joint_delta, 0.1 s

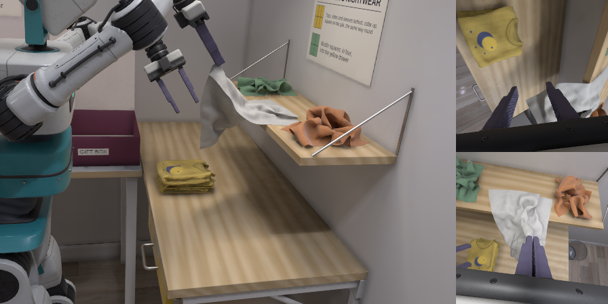R joints 129 11 -85 79 -87 97 -112, 521 -12 1300, 56 0 -83, 0 -100 0, 2. L joints 123 70 -107 122 -82 60 -39, 482 206 1114, 48 -38 -79, 87 6 49, 60. Torso joints 393. Base. Camera 218 -1171 1504, 27 89 -36, 96 -26 9

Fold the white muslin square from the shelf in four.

R500501500501500500500502 L484509498537445461618501 B500500500
